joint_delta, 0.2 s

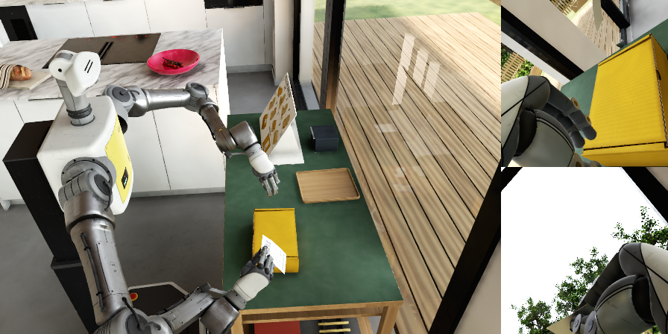R joints 27 75 -78 116 75 65 30, 533 -273 1032, 44 90 -2, 67 -32 67, 0, tips 17 43 134, 18 54 135, 7 48 67, -11 47 60. L joints 52 52 -68 119 45 -43 14, 600 66 970, 23 -5 -97, -37 92 -14, 24, tips 15 -30 134, 25 -70 136, 7 -70 135, -11 -43 72. Torso joints 807. Base. Camera 441 -1057 1967, 7 79 -61, 99 -13 -5

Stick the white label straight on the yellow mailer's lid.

R528443500490524456471501t505517494i502486494m500500500r500499500 L594474444424693541349484t501485496i499508498m500508497r500500498 T501 B500500500
